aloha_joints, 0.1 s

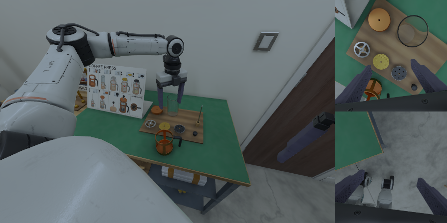R joints 115 34 -93 101 -67 97 -112, 422 -127 235, 0 0 -100, 0 -100 0, 128. L joints 121 55 -120 91 105 -87 102, 487 359 155, 1 4 -100, 94 -33 -1, 95. Torso joints 365. Base. Head 42 40. Camera 133 57 492, 57 51 -64, 67 -74 0
[2.116, 0.963, -2.096, 1.597, 1.830, -1.520, 1.775, 0.74, 2.010, 0.588, -1.625, 1.763, -1.175, 1.686, -1.952, 1.00, 0.365, 0.000, 0.000, 0.000, 0.736, 0.699]

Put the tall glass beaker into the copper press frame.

[2.048, 0.882, -2.082, 1.333, 1.866, -1.515, 1.545, 0.74, 2.009, 0.588, -1.625, 1.762, -1.175, 1.686, -1.953, 1.00, 0.365, 0.000, 0.000, 0.000, 0.733, 0.700]
